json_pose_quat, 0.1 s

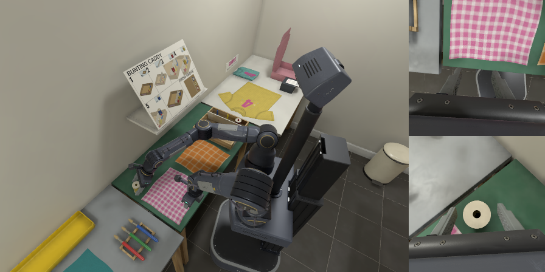R 668 169 40, 44 36 -82, 64 -77 0, 75. L 349 199 125, 20 -5 -98, -26 -97 0, 55. Base. Camera 167 640 1065, 19 -67 -72, -96 -29 2
{"right": {"position": [0.668, 0.169, 0.040], "rotation": [0.102, -0.898, -0.322, -0.282], "gripper": 0.075}, "left": {"position": [0.349, 0.199, 0.125], "rotation": [0.013, 0.986, -0.128, 0.104], "gripper": 0.055}, "base": [0.000, 0.000, 0.000]}

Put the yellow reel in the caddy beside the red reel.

{"right": {"position": [0.670, 0.171, 0.035], "rotation": [0.102, -0.898, -0.321, -0.282]}, "left": {"rotation": [0.012, 0.986, -0.128, 0.104]}}
